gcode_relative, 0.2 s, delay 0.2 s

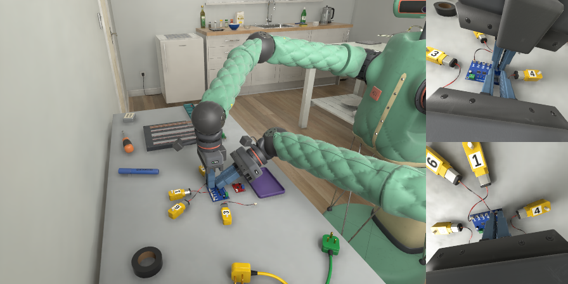R 841 273 23, 0 0 -100, 19 -98 0, 5. L 813 268 18, 84 16 -51, 19 -98 0, 13. Camera 886 915 507, -8 -88 -48, -99 10 -2

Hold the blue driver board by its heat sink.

T1 G91 G1 X-0.4 Y0.4 Z3.5 A0.0 B0.0 C0.0 S0.0
T2 G91 G1 X0.3 Y0.2 Z-0.4 A0.0 B0.0 C0.0 S8.2
